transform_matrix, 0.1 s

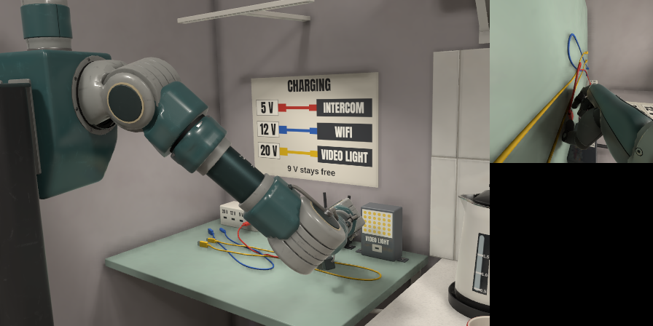R 578 -303 1, 70 2 -71, 4 100 7, 14, tips 16 27 106, 17 67 108, 7 43 74, -10 40 66, -21 39 59. Base. Camera -595 -589 455, 92 36 -17, 35 -93 -5
matrix: -0.708 0.037 0.705 0.578 0.075 0.997 0.022 -0.303 -0.702 0.068 -0.709 0.001; gripper: 0.014; thumb: 0.016 0.027 0.106; index: 0.017 0.067 0.108; middle: 0.007 0.043 0.074; ring: -0.010 0.040 0.066; little: -0.021 0.039 0.059
base: 0.000 0.000 0.000

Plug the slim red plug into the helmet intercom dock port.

matrix: -0.709 0.036 0.704 0.578 0.075 0.997 0.025 -0.303 -0.701 0.070 -0.709 0.000; gripper: 0.007; thumb: 0.018 0.031 0.107; index: 0.018 0.062 0.108; middle: 0.007 0.043 0.075; little: -0.022 0.039 0.059
